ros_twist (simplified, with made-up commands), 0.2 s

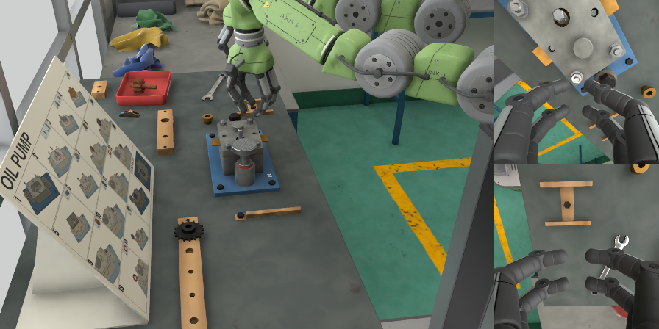R 445 -432 110, 0 0 -100, 100 1 0, 18, tips 18 -17 131, 18 17 130, -18 17 130, -18 -17 130. L 451 -177 104, -6 -8 -100, 79 -62 0, 16, tips 19 16 147, 18 -16 147, -18 -16 147, -18 15 147. Base. Camera 584 834 606, -10 -84 -54, -99 12 -2

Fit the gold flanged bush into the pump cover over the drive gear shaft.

right_twist: {linear: {x: 0.002, y: 0.004, z: -0.004}, angular: {x: 0.00, y: 0.00, z: 0.00}}
right_gripper: {position: 0.018}
right_thumb: {thumb_x: 0.000, thumb_y: 0.000, thumb_z: 0.000}
right_index: {index_x: 0.000, index_y: 0.000, index_z: 0.000}
right_middle: {middle_x: 0.000, middle_y: 0.000, middle_z: 0.000}
right_ring: {ring_x: 0.000, ring_y: 0.000, ring_z: 0.000}
left_twist: {linear: {x: 0.003, y: 0.003, z: 0.002}, angular: {x: 0.00, y: 0.00, z: 0.00}}
left_gripper: {position: 0.016}
left_thumb: {thumb_x: 0.000, thumb_y: 0.000, thumb_z: 0.000}
left_index: {index_x: 0.000, index_y: 0.000, index_z: 0.000}
left_middle: {middle_x: 0.000, middle_y: 0.000, middle_z: 0.000}
left_ring: {ring_x: 0.000, ring_y: 0.000, ring_z: 0.000}
cmd_vel: {linear: {x: 0.000, y: 0.000}, angular: {z: 0.00}}
